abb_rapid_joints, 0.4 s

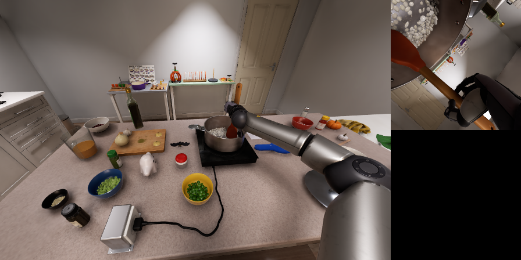R joints 118 47 62 84 -152 -41 2, 713 -275 1179, 67 -72 -18, 73 68 -1, 7, tips 14 25 91, 15 52 91, 5 38 53, -8 37 47. Torso joints 776. Base. Head -6 35. Camera 139 -11 1465, 81 -8 -58, -10 -99 0
MoveAbsJ [118.3,46.7,62.1,83.8,-152.4,-41.1,2.4], vmax, fine, tool0;
g_MoveTo 7.1;
Set_thumb [14.1,25.1,90.5];
Set_index [15.3,51.8,91.5];
Set_middle [5.1,37.8,52.8];
Set_ring [-8.3,36.6,47.1];
Set_torso [775.6];
Set_base [0.0,0.0,0.0];
Set_head [-5.7,35.4];

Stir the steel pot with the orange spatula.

MoveAbsJ [122.1,51.6,62.2,99.4,-154.3,-51.6,5.2], vmax, fine, tool0;
g_MoveTo 0.0;
Set_thumb [16.6,47.2,77.5];
Set_index [20.1,28.9,73.5];
Set_middle [5.1,37.9,52.8];
Set_ring [-8.3,36.7,47.1];
Set_base [-0.2,-0.1,0.0];
